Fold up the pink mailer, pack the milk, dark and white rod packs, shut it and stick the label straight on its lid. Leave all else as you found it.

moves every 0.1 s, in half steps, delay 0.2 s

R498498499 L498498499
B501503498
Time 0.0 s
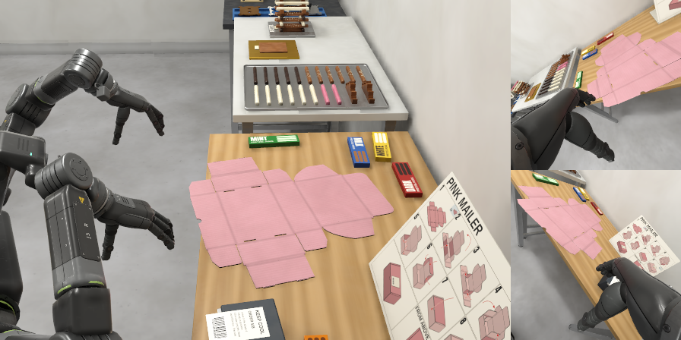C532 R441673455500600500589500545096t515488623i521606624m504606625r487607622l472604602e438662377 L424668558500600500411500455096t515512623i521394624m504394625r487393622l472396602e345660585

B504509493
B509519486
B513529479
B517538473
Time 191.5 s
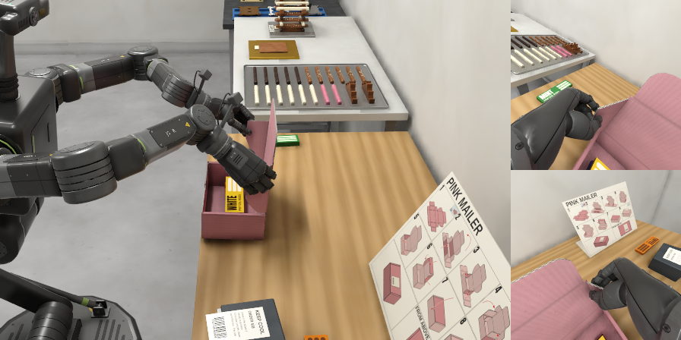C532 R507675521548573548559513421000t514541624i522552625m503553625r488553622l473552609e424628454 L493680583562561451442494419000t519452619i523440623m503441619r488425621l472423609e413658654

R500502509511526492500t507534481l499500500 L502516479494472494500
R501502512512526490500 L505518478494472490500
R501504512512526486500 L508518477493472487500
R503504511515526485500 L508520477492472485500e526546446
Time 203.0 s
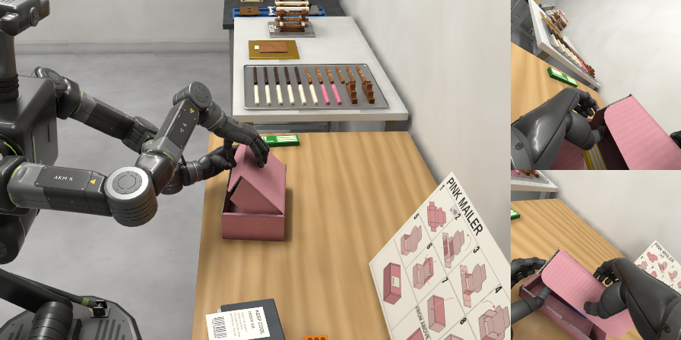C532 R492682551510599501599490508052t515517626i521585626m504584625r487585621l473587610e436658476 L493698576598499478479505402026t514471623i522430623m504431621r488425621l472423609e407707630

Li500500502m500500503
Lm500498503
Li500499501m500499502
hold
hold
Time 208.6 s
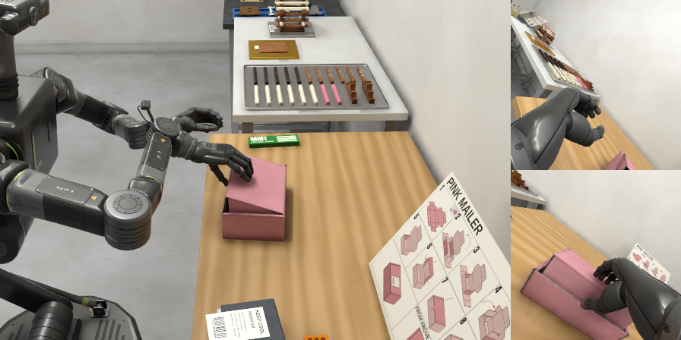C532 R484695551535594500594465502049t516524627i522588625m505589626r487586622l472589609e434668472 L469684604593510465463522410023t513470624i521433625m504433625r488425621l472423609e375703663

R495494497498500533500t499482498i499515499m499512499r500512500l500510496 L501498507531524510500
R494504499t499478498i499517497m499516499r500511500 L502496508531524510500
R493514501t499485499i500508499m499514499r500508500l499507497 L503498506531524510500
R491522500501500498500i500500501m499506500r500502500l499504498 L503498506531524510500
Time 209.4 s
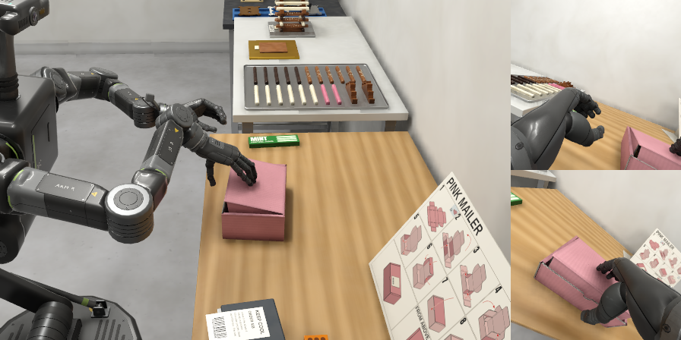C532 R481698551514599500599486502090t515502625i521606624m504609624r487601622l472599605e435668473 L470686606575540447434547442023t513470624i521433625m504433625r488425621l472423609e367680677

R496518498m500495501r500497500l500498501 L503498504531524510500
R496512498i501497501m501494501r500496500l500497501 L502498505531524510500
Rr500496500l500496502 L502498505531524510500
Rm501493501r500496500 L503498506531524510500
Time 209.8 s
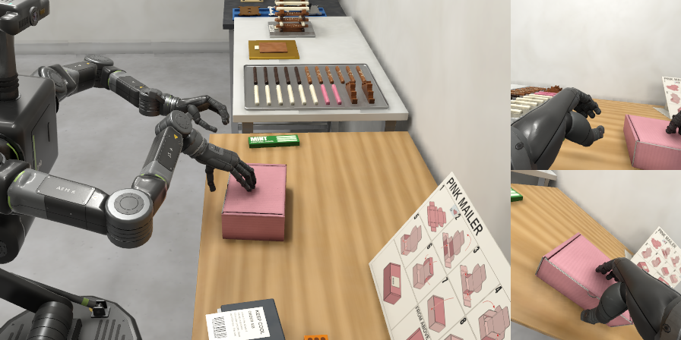C532 R481702551514599500599486502087t515502625i521602625m503608625r487598622l472597606e434670473 L471686607563556446423552464023t513470624i521433625m504433625r488425621l472423609e366671680

Rm500492501r500496500 L504498505531524510500
Rm500491501 L504498502531524510500
Ri500499500 L504498502532524508500
Rm500491501 L504498502532524508500
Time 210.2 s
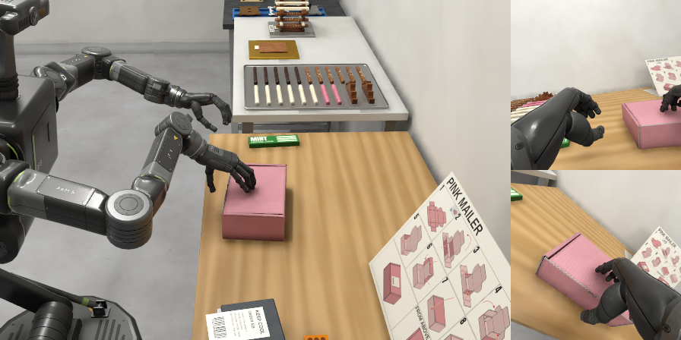C532 R481702551515599500599485501087t515502625i521601626m504607625r487593622l472593608e434670473 L471687609550570450415552487023t513470624i521433625m504433625r488425621l472423609e366665681

L503500504531524510500
Ri499500500m500491502 L504500502531524510500
Ri499500500 L502500501531524510500
Rm501491502 L503498499531526510500e532484492
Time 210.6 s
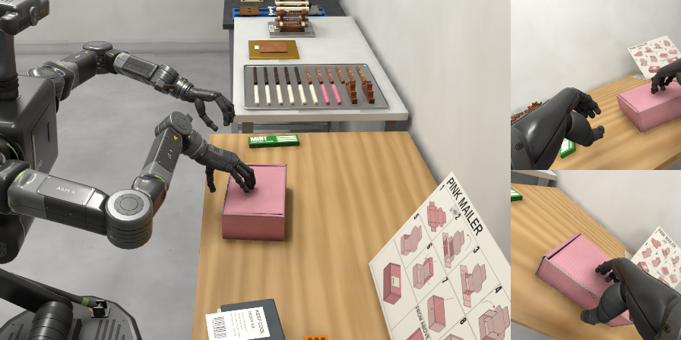C532 R481702551515599500599485501086t515502625i521601625m504605624r487592622l472593608e434670473 L472688610538583459412546511023t513470624i521433625m504433625r488425621l472423609e370661680

Rm501490502 L502500501531526510500
Ri501501500 L502500501534524509500
L502502501532524508500
L503498499532524508500
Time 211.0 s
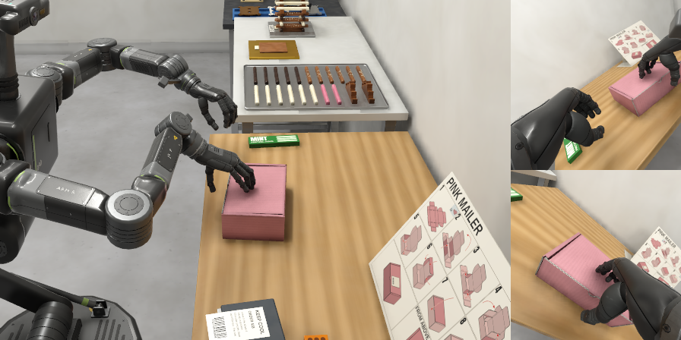C532 R481702551515599500599485501086t515502625i520602625m504605625r487592622l472593608e434670473 L472689611527592471413536534023t513470624i521433625m504433625r488425621l472423609e375659679

Ri500498500m501490501 L503498499529524509500
Ri500497500 L500498500520516506500
Ri500497500 L498498499
Ri500498500m500490501
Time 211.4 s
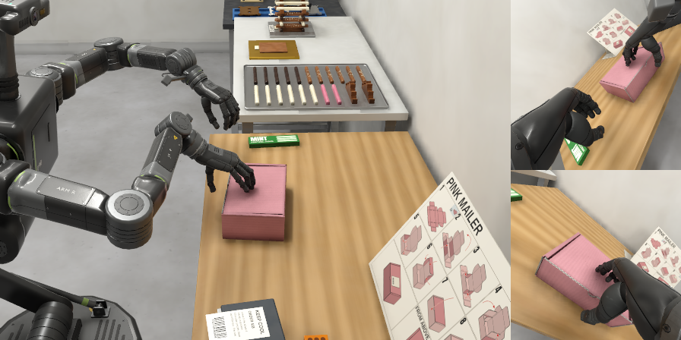C532 R481702551515599500599485501085t515502625i521601626m504604625r487592622l472593608e434670473 L473689612518597487419522553023t513470624i521433625m504433625r488425621l472423609e382658677

hold
Ri500499500
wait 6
Rm500492502
hold
hold
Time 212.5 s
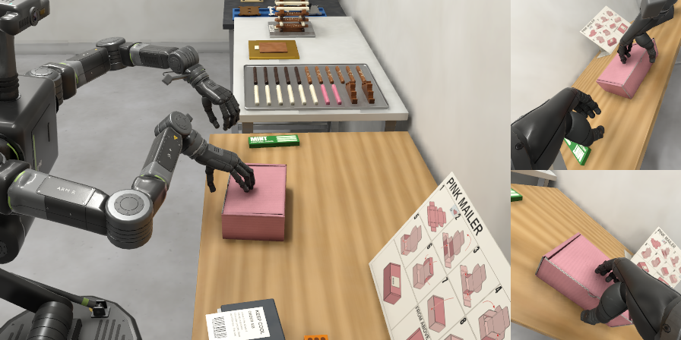C532 R481702551515599500599485501083t515502625i521597625m504603626r487592622l472593608e434670473 L473689612517598488419521555023t513470624i521433625m504433625r488425621l472423609e382658677

Ri500499500
Ri500497500
Ri500496500
Ri500496500m500493501
Ri500497500
Ri500498500
hold
hold
Ri500499500
Rm501494500
hold
Ri500498500
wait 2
Rm500496501
hold
Rm500497501
Ri500497501
Rm500497501
hold
Rm500498501
hold
Ri499496500
R498496499499500502500e494520508 L499488497e502506496
R498478499m500499501e480542521 L497470496501500498500e504512493
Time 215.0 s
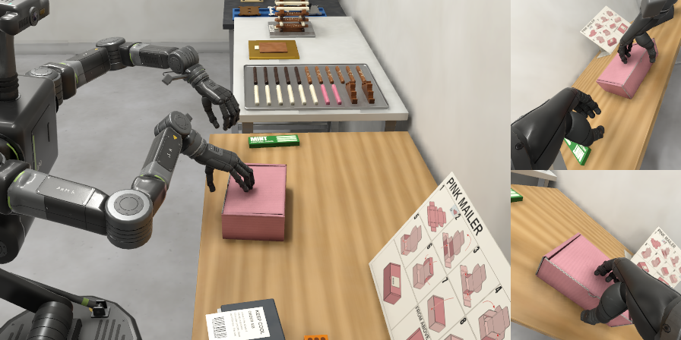C532 R481702551515599501599485501080t515502625i521593626m504602626r487592622l472593608e434670473 L472689612517598488419521555023t513470624i521433625m504433625r488425621l472423609e382658677

R498458499m500499500e466550534 L496454498e504512488
R497446496i501501500m500501499e460542542 L496448500e504508484
R497456496i501502500m500500499e455536546 L496456498e506508480
R499476497m500499500e457544547 L499476497501500503500e509518478
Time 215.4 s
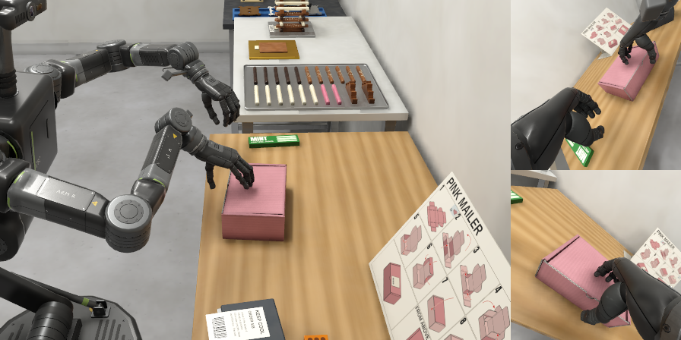C532 R481697551514599500599486502078t515502625i520589626m504601626r487592622l472593608e429678478 L473683612518598488419522555023t513470624i521433625m504433625r488425621l472423609e382659675

R501496498m500497500e467544541 L502494496e509526482
Rm500496500e482532525 Le507522490
R501500498500500500500m500495500
Rm500495500
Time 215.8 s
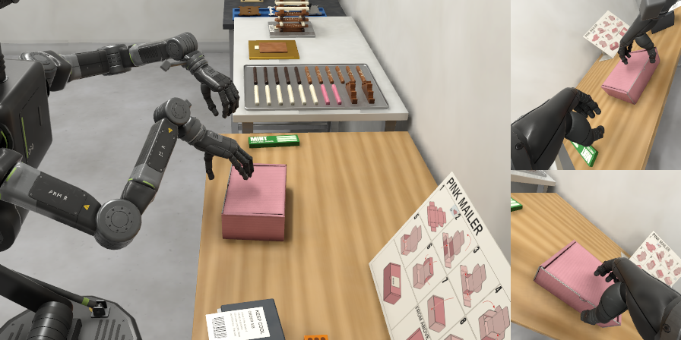C532 R481693551514599500599486502078t515502625i521591626m504599626r487592622l472593608e423685486 L473680612517598488419521555023t513470624i521433625m504433625r488425621l472423609e384663671

R496494498m500495500
R497496494t500501500i500499500m500499500r500498500l500499500 Lt502500501i500502500m500502500r500502500l500502500
R505494460502494492500t500507500i500493500m500495500r500492500l500494501e497498451 Lt502498501i500504500m500505500r500505500l500505500
R513490421503488486500t500511500i500489500m500490500r500488500l500488501e486502407 L498498499t501497500i500504500m500505500
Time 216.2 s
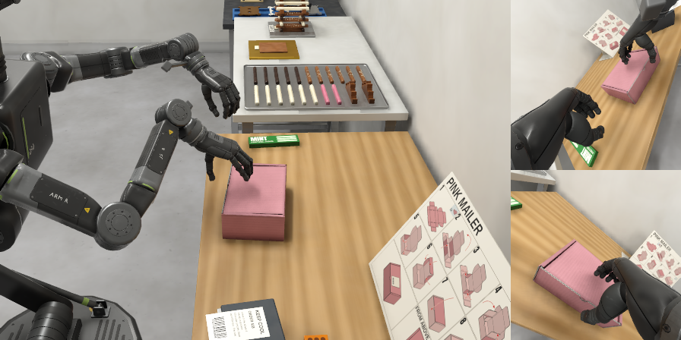C532 R481693551514599500599486502075t515502625i521591626m504593626r487592622l472593608e423685486 L473679612517598488419521555023t513470624i521433625m504433625r488425621l472423609e384663671

R518486389505484482500t500511500i500489500m500488500r500488500l500485501 Lt500496500i500505500m500505500r500505500l501505500
R518484385508484481500t500510500i500489500m500488500r500488500l500487500 Lt500496500i500505500m500505500r500505500l501505500
R517484387506484480500t500510500i500488500m500488500r500488500l500489500 Li500505500m500505500r500505500l500505500
R519484388507484479500t500509500i500492500m500488500r500495500l500495500 Lt500496500i500505500m500506500r500505500l500505500
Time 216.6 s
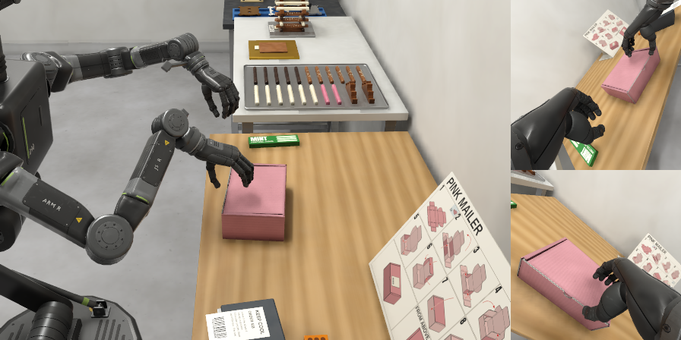C532 R484691537522597504597477509053t515512625i521580626m504583626r487579622l473579609e418686466 L473679612517598488419521555014t515467624i521438625m504438625r488431621l472429609e384663672

R518484389506482480500t500510500i500494500m500494500r500495500l500496500 Lt500496500i500505500m500506500r500505500l500505500
R519486388506482480500t500503500i500497500m500494500r500497500e434486395 Lt500495500i500505500m500506500r500505500l500506500
R519486388506484480500t500504500e431478400 Lt500495500i500505500m500505500r500505500l500505500
R520486386506484480500t500506499i500495499m500496499 Lt500495500i500505500r500505500l500506500
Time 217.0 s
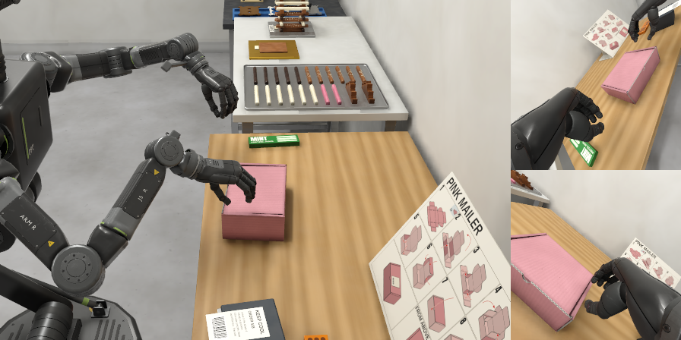C532 R489688516534593511592464519031t515524625i521569626m504571626r487570622l473571609e407686445 L473679612517598488419521555003t515463625i521444626m504446626r488437622l472435609e384663672

R519486388506484480500t500502500i500499500m500499500 Lt500496499i499503499m500502499r500507500l500508500
R519486388506482480500 Lt501485495i499509497m501504498r500508500l500507500
R518488389507482479500 Lt503476489i498514494m501507497
R520486390507484479500i500501500 Lt503478490i499513494m501506497
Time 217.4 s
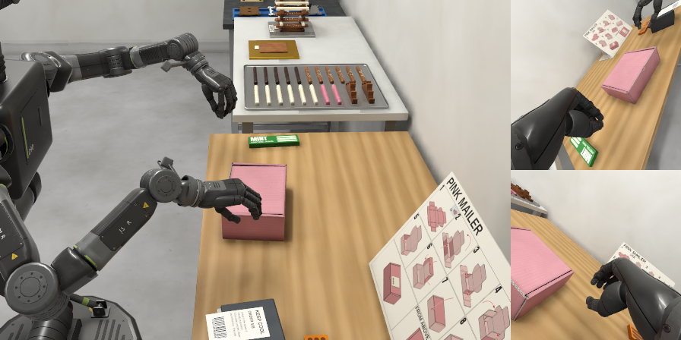C532 R493686494544588519584452527024t515527624i521566625m504567625r487568622l473570609e393680429 L473679612517598488419521555000t515459625i521448626m504450625r488444622l472444610e384663672

R519486392506484480500 Lt502490496i499508497m500503499
R520486395505486482500e469482477 Lt501499499i500503499m499500500
R520484395505486482500e483516498 Lt500500499i499502499
R519488399506484480500
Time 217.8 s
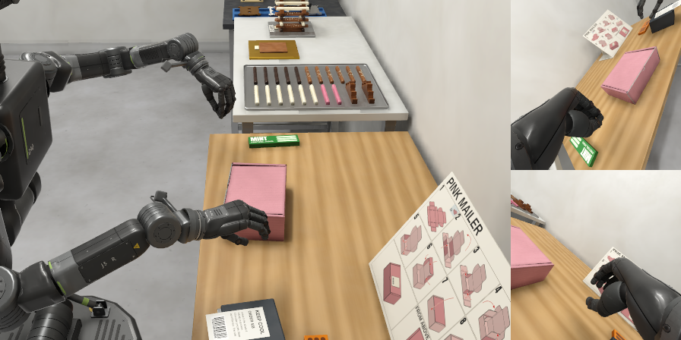C532 R498683473553581527573441534026t515526625i521567626m504568626r487568622l473570609e385672420 L473679612517598488419521555000t515456623i522448626m504451625r488449622l472447609e384663672

R514488422505486482500 Li500502499
R504492462
hold
hold
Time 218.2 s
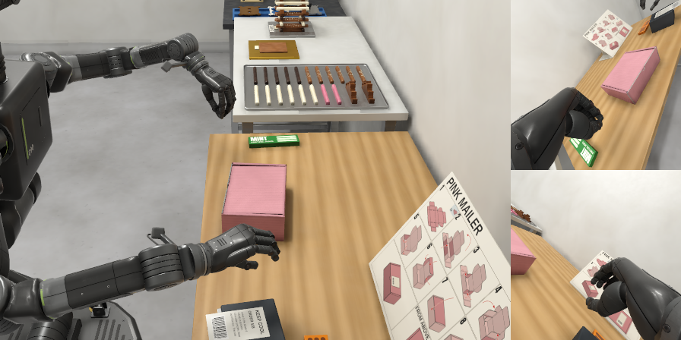C532 R502681456558573535563432537026t515526625i521567626m504568626r487568622l473570609e384679422 L473679612517598488419521555000t514458623i521448626m504450625r488449622l472447609e384663672

hold
R499498502
hold
B500502495
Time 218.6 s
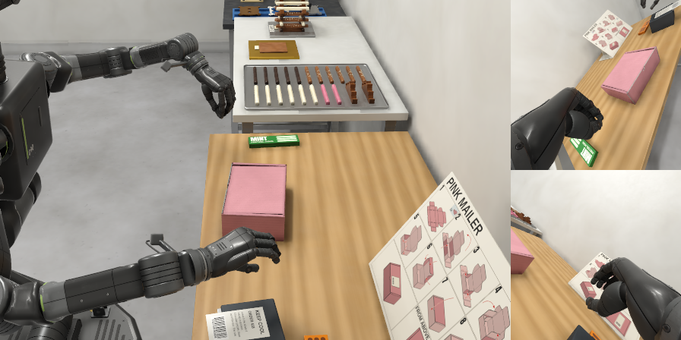C532 R502681456559573535562432538026t515526625i521567626m504568626r487568622l473570609e384679422 L473679612517598488419521555000t514458623i521448626m504450625r488449622l472447609e384663672

B500508481
B499517463
Li500503499 B499524447
B499528438
